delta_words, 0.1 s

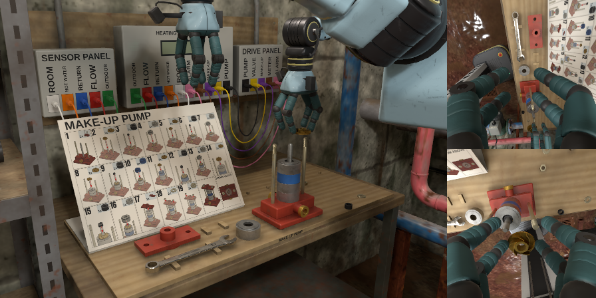R 183 218 957, 1 100 0, 90 -1 43, 49, tips 18 -33 131, 19 32 131, -19 26 134, -19 -26 134. L -48 82 761, 0 100 0, -46 0 89, 29, tips 19 23 131, 19 -23 131, -19 -23 131, -19 23 131. Base. Camera 464, 0 28 96, 100 0 0

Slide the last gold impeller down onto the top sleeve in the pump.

R left 31 down 10 near 8 ccw 9 tipleft 1 open 1t500500500i500500500m500485497r500514497 L right 0 open 1i500499500m500500499r500500500 B500500500
